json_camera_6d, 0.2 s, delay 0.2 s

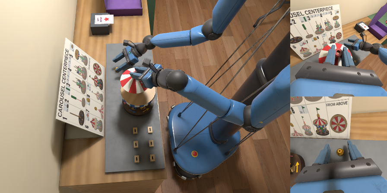R -157 -176 1244, -81 48 35, -31 -85 43, 56. L -40 -100 944, -68 -20 71, 61 -69 39, 24. Base. Camera 1090, 3 -47 -88
{"right": {"position": [-0.157, -0.176, 1.244], "rotation": [-0.503, -0.242, -0.830, -0.311, -0.845, 0.435], "gripper": 0.056}, "left": {"position": [-0.040, -0.100, 0.944], "rotation": [-0.410, -0.695, -0.591, 0.610, -0.691, 0.389], "gripper": 0.024}, "base": [0.000, 0.000, 0.000]}

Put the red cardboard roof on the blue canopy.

{"right": {"position": [-0.157, -0.176, 1.244], "rotation": [-0.505, -0.242, -0.829, -0.310, -0.845, 0.435], "gripper": 0.056}, "left": {"position": [-0.030, -0.082, 0.990], "rotation": [-0.411, -0.695, -0.590, 0.612, -0.690, 0.386], "gripper": 0.000}, "base": [0.000, 0.000, 0.000]}
